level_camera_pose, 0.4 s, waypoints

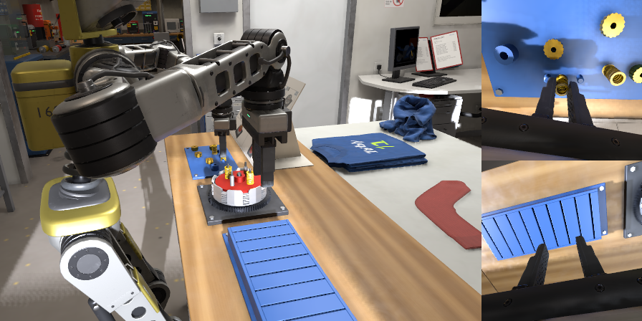R 34 266 597, 0 100 1, -23 -1 97, 40. L -65 430 1145, 0 100 0, -3 0 100, 17. Base. Camera 468, -1 37 93, 100 2 0
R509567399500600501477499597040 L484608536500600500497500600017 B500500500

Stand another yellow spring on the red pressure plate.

R508567399500600500477500597040 L484600534500600501497499600000
